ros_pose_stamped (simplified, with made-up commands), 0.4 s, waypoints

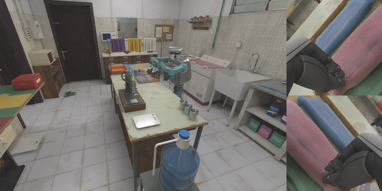R 531 -104 860, 1 1 -100, 98 21 1, 0, tips 15 35 125, 21 50 125, 4 51 125. L 532 68 862, 1 -1 -100, -99 13 -1, 0, tips 15 -37 125, 22 -50 125, 5 -51 125. Base. Camera 1307 1959 1576, -27 -85 -46, -95 30 1
right_pose: {position: {x: 0.5314, y: -0.1044, z: 0.8599}, orientation: {x: 0.630, y: 0.777, z: 0.007, w: 0.003}}
right_gripper: {position: 0.0004}
right_thumb: {thumb_x: 0.0151, thumb_y: 0.0349, thumb_z: 0.1252}
right_index: {index_x: 0.0212, index_y: 0.0498, index_z: 0.1255}
right_middle: {middle_x: 0.0040, middle_y: 0.0507, middle_z: 0.1254}
left_pose: {position: {x: 0.5317, y: 0.0678, z: 0.8615}, orientation: {x: -0.658, y: 0.753, z: -0.006, w: 0.002}}
left_gripper: {position: 0.0000}
left_thumb: {thumb_x: 0.0145, thumb_y: -0.0370, thumb_z: 0.1254}
left_index: {index_x: 0.0221, index_y: -0.0500, index_z: 0.1255}
left_middle: {middle_x: 0.0046, middle_y: -0.0511, middle_z: 0.1252}
base: {forward: 0.0000, left: 0.0000, turn_left: 0.000}

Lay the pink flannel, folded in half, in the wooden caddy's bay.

right_pose: {position: {x: 0.5087, y: -0.1046, z: 0.8416}, orientation: {x: 0.630, y: 0.777, z: 0.006, w: 0.003}}
right_gripper: {position: 0.0000}
right_thumb: {thumb_x: 0.0182, thumb_y: 0.0674, thumb_z: 0.1111}
right_index: {index_x: 0.0190, index_y: 0.0290, index_z: 0.1157}
right_middle: {middle_x: 0.0048, middle_y: 0.0412, middle_z: 0.1203}
left_pose: {position: {x: 0.5098, y: 0.0684, z: 0.8425}, orientation: {x: -0.658, y: 0.753, z: -0.004, w: 0.001}}
left_gripper: {position: 0.0002}
left_thumb: {thumb_x: 0.0189, thumb_y: -0.0704, thumb_z: 0.1102}
left_index: {index_x: 0.0186, index_y: -0.0308, index_z: 0.1158}
left_middle: {middle_x: 0.0049, middle_y: -0.0408, middle_z: 0.1195}
